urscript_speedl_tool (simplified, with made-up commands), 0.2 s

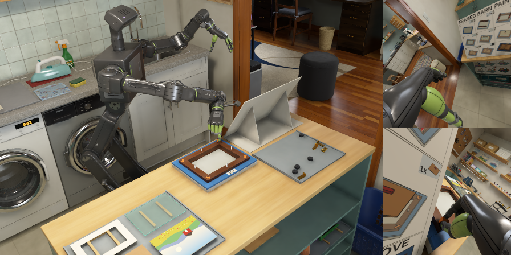R 79 1003 1594, -6 93 -37, -14 -38 -92, 0, tips 16 39 123, 17 56 125, 7 45 63, -10 43 56, -22 42 51. L 129 731 2130, 0 100 0, -98 0 20, 96, tips 15 12 123, 21 -106 124, 4 -106 125, -13 -107 122, -28 -104 102. Base. Camera 1061, -3 50 86, 100 6 0

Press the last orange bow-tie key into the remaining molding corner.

right: speedl(in_tool([-0.002, -0.005, -0.002, 0.00, 0.00, 0.00]), a=5)
right: rq_move(255)
right: set_thumb([0.000, 0.000, 0.000])
right: set_index([0.000, 0.000, 0.000])
right: set_middle([0.000, 0.000, 0.000])
right: set_ring([0.000, 0.000, 0.000])
right: set_little([0.000, 0.000, 0.000])
left: speedl(in_tool([0.000, 0.000, 0.000, 0.00, 0.00, 0.00]), a=5)
left: rq_move(0)
left: set_thumb([0.000, 0.000, 0.000])
left: set_index([0.000, 0.000, 0.000])
left: set_middle([0.000, 0.000, 0.000])
left: set_ring([0.000, 0.000, 0.000])
left: set_little([0.000, 0.000, 0.000])
set_base([0.000, 0.000, 0.00])
